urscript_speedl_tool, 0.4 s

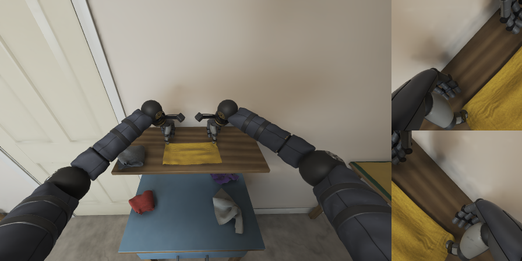R 80 480 554, 2 100 -9, -22 9 97, 35, tips 15 22 124, 21 72 126, 4 72 125, -13 72 122, -28 74 109. L -126 479 549, -3 100 -9, -19 -9 -98, 35, tips 15 -22 124, 21 -72 125, 4 -71 125, -13 -72 122, -28 -74 109. Base. Head 0 38. Camera 1638, 0 62 79, 100 0 0

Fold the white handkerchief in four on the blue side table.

speedl(in_tool([-0.045, -0.038, -0.050, -0.02, 0.00, 0.07]), a=5) # right
rq_move(164) # right
set_thumb([0.000, 0.000, 0.000]) # right
set_index([0.000, 0.000, 0.000]) # right
set_middle([0.000, 0.000, 0.000]) # right
set_ring([0.000, 0.000, 0.000]) # right
set_little([0.000, 0.000, 0.000]) # right
speedl(in_tool([0.030, 0.016, -0.055, 0.01, -0.01, 0.35]), a=5) # left
rq_move(163) # left
set_thumb([0.000, 0.000, 0.000]) # left
set_index([0.000, 0.000, 0.000]) # left
set_middle([0.000, 0.000, 0.000]) # left
set_ring([0.000, 0.000, 0.000]) # left
set_little([0.000, 0.000, 0.000]) # left
set_base([0.000, 0.000, 0.000])
set_head([0.00, 0.00])
